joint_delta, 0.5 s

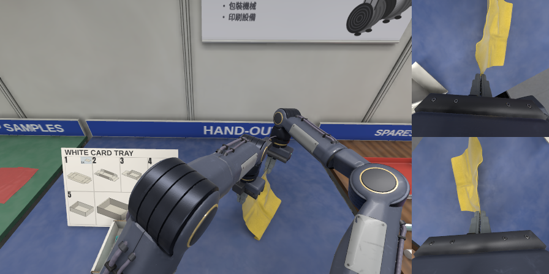R joints 24 58 52 54 -51 96 -120, 588 -247 946, -15 14 -98, 67 74 0, 2. L joints -59 56 -30 73 10 68 -9, 448 -121 951, 0 0 -100, -67 -74 0, 1. Torso joints 484. Base. Camera 61 -2 1511, 80 0 -61, 0 -100 0

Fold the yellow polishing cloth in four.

R461539486452488496502498 L525508487509508479464499 B500500500
